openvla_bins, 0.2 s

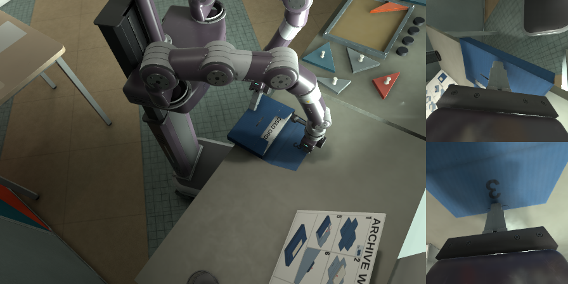R 374 29 1105, 11 48 87, 59 -73 33, 0. L 171 -150 1190, -26 86 44, 56 -24 79, 0. Base. Camera 1029, -11 -48 -87

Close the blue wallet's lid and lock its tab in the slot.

128 128 128 128 128 128 0 128 128 128 128 128 128 1 128 128 128
